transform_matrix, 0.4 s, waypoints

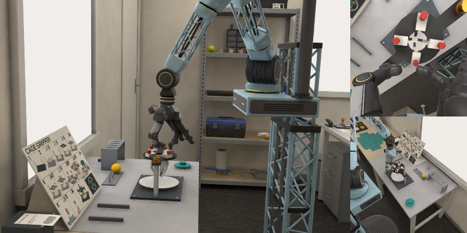R 504 261 197, 1 0 -100, -73 -68 -1, 32, tips 0 -28 158, 30 125 157, 0 28 163, -30 123 158. Base. Camera 515 1873 574, -3 -99 -15, -100 2 3
matrix: 0.679 -0.734 0.012 0.504 -0.734 -0.679 -0.005 0.261 0.012 -0.006 -1.000 0.197; gripper: 0.032; thumb: 0.000 -0.028 0.158; index: 0.030 0.125 0.157; middle: 0.000 0.028 0.163; ring: -0.030 0.123 0.158
base: 0.000 0.000 0.000

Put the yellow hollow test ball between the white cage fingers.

matrix: 0.729 -0.685 0.013 0.514 -0.685 -0.729 -0.004 0.250 0.012 -0.006 -1.000 0.204; gripper: 0.041; thumb: 0.000 -0.035 0.158; index: 0.030 0.124 0.158; middle: 0.000 0.032 0.160; ring: -0.030 0.125 0.157
